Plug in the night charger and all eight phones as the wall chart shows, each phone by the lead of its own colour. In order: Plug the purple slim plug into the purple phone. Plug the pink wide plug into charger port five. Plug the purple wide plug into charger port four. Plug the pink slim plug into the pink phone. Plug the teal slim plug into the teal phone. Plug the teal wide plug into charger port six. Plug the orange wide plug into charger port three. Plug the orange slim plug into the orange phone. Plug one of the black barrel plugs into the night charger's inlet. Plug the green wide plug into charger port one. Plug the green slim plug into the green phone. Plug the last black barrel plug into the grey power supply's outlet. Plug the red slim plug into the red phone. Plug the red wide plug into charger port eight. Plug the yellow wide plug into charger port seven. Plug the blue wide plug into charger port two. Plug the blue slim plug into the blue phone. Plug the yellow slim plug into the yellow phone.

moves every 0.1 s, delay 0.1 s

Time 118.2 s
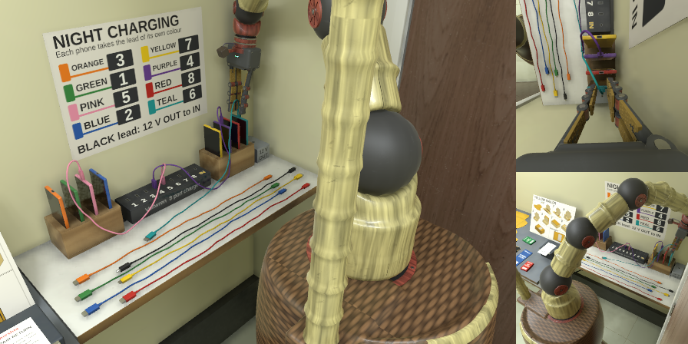C531 R485628559489599491428498569021e520511474

R500452492500500500505
R502449485500500499500
R507462471502500497500
R512482456503500495500
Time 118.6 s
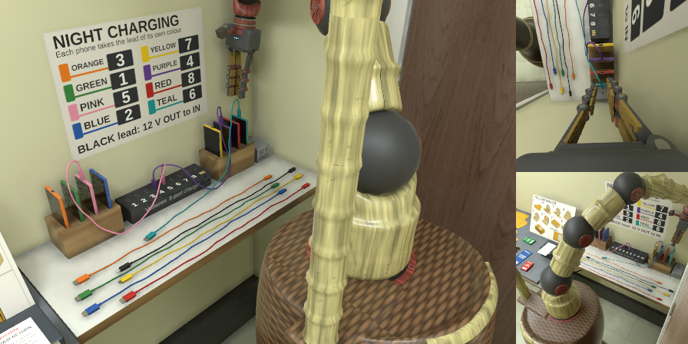C531 R485613556489599492428498569021e521503468

R514497446504500494505
R511501444504500494500
R502508445503499495497
R491513447502497496500
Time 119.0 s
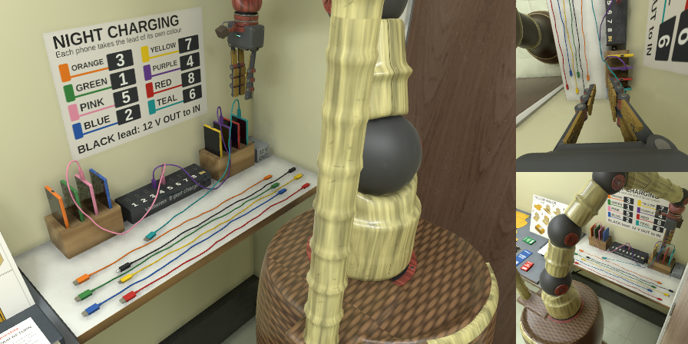C531 R490609537496600498428499569026e524490451

R480518452501495498500
R472520456500494499507
R466521460500494500500
R464522462499495500500
